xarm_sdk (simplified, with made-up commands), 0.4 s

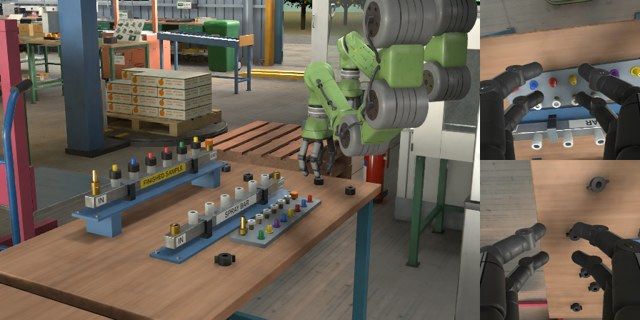R 432 -495 204, 0 0 -100, 0 100 0, 27, tips 18 -22 147, 18 21 147, -18 21 147, -18 -21 147. L 376 -117 149, 0 1 -100, 13 99 0, 38, tips 18 27 147, 18 -27 146, -18 -27 146, -18 27 146. Base. Camera -300 1486 633, 48 -84 -26, -87 -50 0
right.set_servo_cartesian([432.3, -495.5, 204.3, -179.9, 0.1, -180.0])
right.set_gripper_position(185)
right.move_thumb(18.4, -22.0, 146.8)
right.move_index(18.4, 21.5, 146.6)
right.move_middle(-18.4, 21.5, 146.6)
right.move_ring(-18.4, -21.5, 146.6)
left.set_servo_cartesian([376.3, -116.6, 149.4, 179.7, -0.2, 172.3])
left.set_gripper_position(253)
left.move_thumb(18.4, 26.7, 146.5)
left.move_index(18.4, -26.9, 146.3)
left.move_middle(-18.4, -26.8, 146.3)
left.move_ring(-18.4, 26.9, 146.3)
base.move(0.0, 0.0, 0.0)

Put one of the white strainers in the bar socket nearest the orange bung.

right.set_servo_cartesian([430.3, -493.2, 206.4, -179.7, 0.2, -180.0])
right.set_gripper_position(188)
right.move_thumb(18.4, -22.0, 147.2)
right.move_index(18.4, 21.5, 146.7)
right.move_middle(-18.4, 21.5, 146.7)
right.move_ring(-18.4, -21.5, 146.7)
left.set_servo_cartesian([374.5, -114.5, 150.5, 179.8, -0.1, 172.3])
left.move_thumb(18.4, 26.8, 146.5)
left.move_index(18.4, -27.2, 146.4)
left.move_middle(-18.4, -27.2, 146.4)
left.move_ring(-18.4, 27.2, 146.4)
base.move(34.4, -43.1, 3.0)
